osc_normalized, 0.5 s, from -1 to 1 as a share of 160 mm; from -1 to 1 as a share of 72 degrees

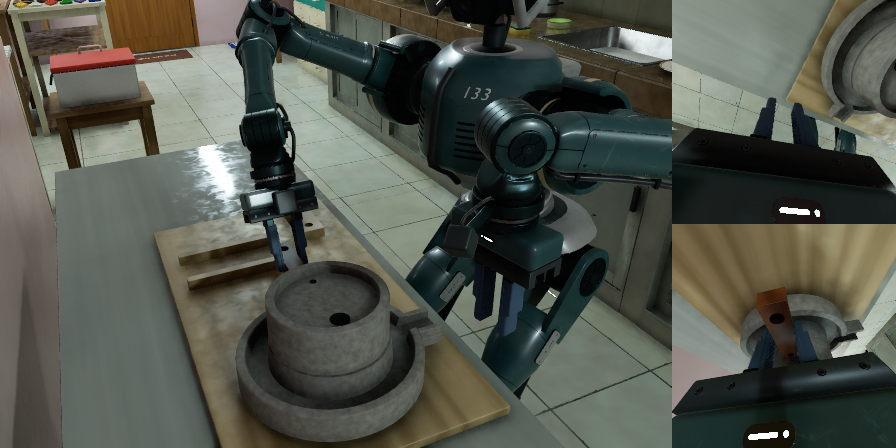R 471 28 128, 7 41 -91, -99 16 0, 27. L 413 397 224, -1 1 -100, 2 -100 -1, 23. Base. Camera 840 755 637, -47 -74 -48, -84 54 -3

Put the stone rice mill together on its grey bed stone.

[0.030, 0.213, -0.004, -0.001, 0.001, -0.006, 1.00, 0.000, 0.000, 0.000, 0.000, 0.000, 0.000, 0.58, 0.000, 0.000, 0.000]
